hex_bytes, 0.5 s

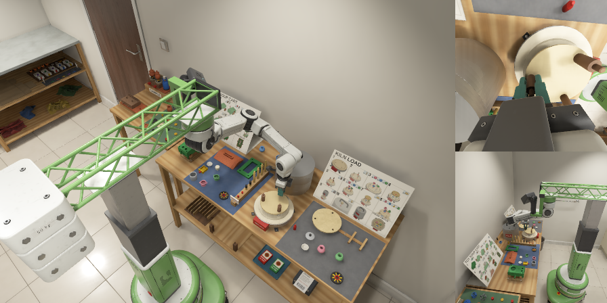R 234 1378 1062, 0 100 0, -45 0 -89, 19. Base. Camera 2305, -3 71 71, 100 4 0

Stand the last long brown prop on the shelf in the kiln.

7FF8047FC800800800B1A800800800
